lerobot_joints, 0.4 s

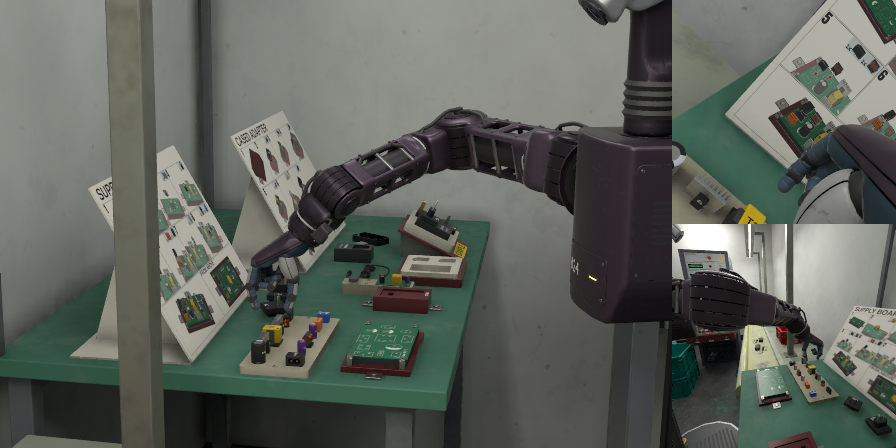R joints 96 79 -109 112 52 -58 66, 481 -361 78, 0 0 -100, 95 -32 0, 23, tips 13 15 105, 13 64 106, 5 37 63, -8 34 56, -18 32 50. Torso joints 604. Base. Camera 642 1290 579, -15 -96 -22, -99 15 1
{"j1.pos": 96.4, "j2.pos": 78.7, "j3.pos": -109.4, "j4.pos": 112.5, "j5.pos": 51.7, "j6.pos": -57.7, "j7.pos": 66.3, "grip.pos": 29, "thumb_x.pos": 12.8, "thumb_y.pos": 14.7, "thumb_z.pos": 104.7, "index_x.pos": 12.7, "index_y.pos": 64.2, "index_z.pos": 105.6, "middle_x.pos": 4.9, "middle_y.pos": 36.6, "middle_z.pos": 62.6, "ring_x.pos": -8.3, "ring_y.pos": 34.1, "ring_z.pos": 55.7, "little_x.pos": -18.2, "little_y.pos": 32.4, "little_z.pos": 49.7, "t1.pos": 604.0, "forward.pos": 0.0, "left.pos": 0.0, "turn_left.pos": 0.0}

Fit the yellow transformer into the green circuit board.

{"j1.pos": 96.0, "j2.pos": 78.5, "j3.pos": -109.4, "j4.pos": 112.6, "j5.pos": 51.0, "j6.pos": -58.1, "j7.pos": 67.3, "grip.pos": 29, "thumb_x.pos": 12.8, "thumb_y.pos": 14.6, "thumb_z.pos": 104.7, "index_x.pos": 13.0, "index_y.pos": 64.0, "index_z.pos": 105.2, "middle_x.pos": 4.9, "middle_y.pos": 36.6, "middle_z.pos": 62.9, "ring_x.pos": -8.4, "ring_y.pos": 34.2, "ring_z.pos": 55.7, "little_x.pos": -18.1, "little_y.pos": 32.4, "little_z.pos": 49.7, "t1.pos": 604.0, "forward.pos": 0.0, "left.pos": 0.0, "turn_left.pos": 0.0}
